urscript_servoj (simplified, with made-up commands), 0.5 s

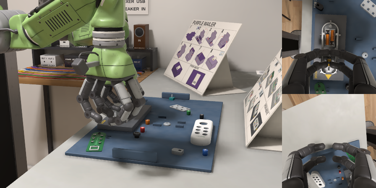R joints 16 -22 79 55 119 148 -60, 460 -307 109, 0 0 -100, -96 29 0, 16, tips 18 -16 131, 18 16 131, -18 16 131, -18 -16 130. L joints -44 -14 72 41 106 147 -18, 387 -19 47, -1 32 -95, 100 2 0, 0, tips 18 8 130, 18 -5 130, -18 -10 132, -18 11 131. Torso joints 706. Base. Camera 692 -898 331, -27 93 -25, 96 28 -1
right: servoj([0.2781, -0.3809, 1.3860, 0.9641, 2.0831, 2.5899, -1.0396])
right: rq_move(222)
right: set_thumb([0.018, -0.016, 0.131])
right: set_index([0.018, 0.016, 0.131])
right: set_middle([-0.018, 0.016, 0.131])
right: set_ring([-0.018, -0.016, 0.130])
left: servoj([-0.7678, -0.2475, 1.2630, 0.7207, 1.8503, 2.5737, -0.3200])
left: rq_move(255)
left: set_thumb([0.018, 0.008, 0.130])
left: set_index([0.018, -0.005, 0.130])
left: set_middle([-0.018, -0.010, 0.132])
left: set_ring([-0.018, 0.011, 0.131])
set_torso([0.706])
set_base([0.000, 0.000, 0.0000])

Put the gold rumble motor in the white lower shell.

right: servoj([0.2781, -0.3799, 1.3855, 0.9633, 2.0832, 2.5898, -1.0395])
right: set_index([0.018, 0.016, 0.130])
right: set_middle([-0.018, 0.016, 0.130])
left: servoj([-0.7659, -0.2433, 1.2383, 0.7347, 1.8657, 2.5561, -0.3050])
left: set_thumb([0.018, 0.007, 0.130])
left: set_index([0.018, -0.003, 0.129])
left: set_middle([-0.018, -0.005, 0.129])
left: set_ring([-0.018, 0.006, 0.129])
set_base([0.000, 0.000, -0.0002])
